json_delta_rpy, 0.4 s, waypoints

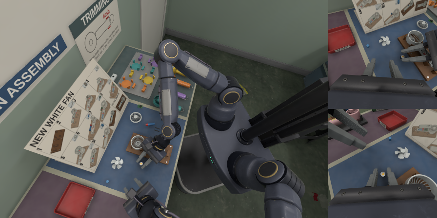R 519 -11 34, 63 33 -71, 46 -89 0, 26. L 576 74 81, 30 -57 -77, -89 -46 0, 40. Base. Camera 537 106 773, -23 -44 -87, -96 27 12

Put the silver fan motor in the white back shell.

{"right": {"position": {"x": 0.0, "y": 0.0, "z": 0.2}, "grip": 0.00}, "left": {"position": {"x": 0.0, "y": 0.0, "z": 0.1}}, "base": {"forward": 0.0, "left": -0.1, "turn_left": 0.0}}
